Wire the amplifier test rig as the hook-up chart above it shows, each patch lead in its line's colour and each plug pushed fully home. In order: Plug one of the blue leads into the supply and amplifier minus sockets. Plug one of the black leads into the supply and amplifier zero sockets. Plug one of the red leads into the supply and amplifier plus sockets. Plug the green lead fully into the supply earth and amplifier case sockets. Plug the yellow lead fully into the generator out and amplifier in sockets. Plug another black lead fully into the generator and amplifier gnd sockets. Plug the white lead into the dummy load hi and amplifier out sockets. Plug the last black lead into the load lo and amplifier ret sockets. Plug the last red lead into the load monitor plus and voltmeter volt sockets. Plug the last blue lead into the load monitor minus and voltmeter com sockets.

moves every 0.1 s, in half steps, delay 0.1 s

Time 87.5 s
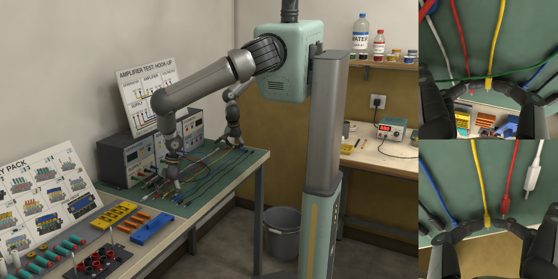C521 R524703740503596528418486556014t500484629i523602629m500515631r477601631e572586748 L445704612480596482590510457012t500516627i523398630m500485630r477397629e458590567

R499508498 L511504519
R502506499 L506504510t500502503
R502506499t500501501m500499500r500502498 L501504497m500501500
Rt500504501m500496500 L498504492t500498502m500504500
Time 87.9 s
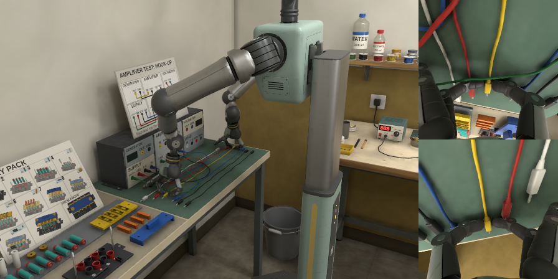C521 R524704740503596528418486556012t500485627i523602629m500515631r477601631e572587747 L446704615480596483590510457012t500515627i523398630m500485630r477397629e458590568

Rm500495500 Lt500497502m500505500
Rm500495500 L499504494m500505500
Rt500498501m500498499 Lt500502501m500502499
Rt500499500i500499501m500496497r500501499 Lt500500501i500501501m500505497r500503502
